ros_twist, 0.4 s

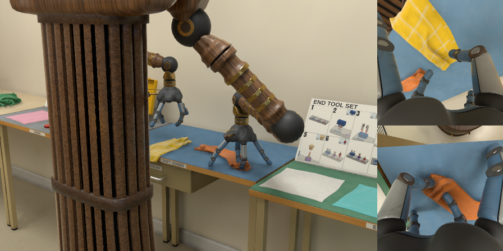R 487 -205 151, -1 -1 -100, 75 67 -1, 35, tips 0 -31 175, 128 0 170, 0 23 172, -128 0 172. L 554 240 257, 0 0 -100, -5 100 0, 65, tips 0 42 179, 144 0 159, 0 -43 179, -146 0 158. Base. Camera -1061 -1095 795, 77 58 -26, 60 -80 0

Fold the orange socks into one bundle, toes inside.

right_twist: {linear: {x: 0.011, y: 0.010, z: 0.001}, angular: {x: 0.00, y: 0.00, z: 0.00}}
right_gripper: {position: 0.024}
right_thumb: {thumb_x: 0.000, thumb_y: 0.006, thumb_z: 0.001}
right_index: {index_x: -0.024, index_y: 0.000, index_z: 0.011}
right_middle: {middle_x: 0.000, middle_y: -0.008, middle_z: -0.002}
right_ring: {ring_x: 0.002, ring_y: 0.000, ring_z: 0.001}
left_twist: {linear: {x: 0.000, y: 0.000, z: 0.000}, angular: {x: 0.00, y: 0.00, z: 0.00}}
left_gripper: {position: 0.066}
left_thumb: {thumb_x: 0.000, thumb_y: 0.000, thumb_z: 0.000}
left_index: {index_x: 0.000, index_y: 0.000, index_z: 0.000}
left_middle: {middle_x: 0.000, middle_y: 0.000, middle_z: 0.000}
left_ring: {ring_x: 0.000, ring_y: 0.000, ring_z: 0.000}
cmd_vel: {linear: {x: 0.000, y: 0.000}, angular: {z: 0.000}}
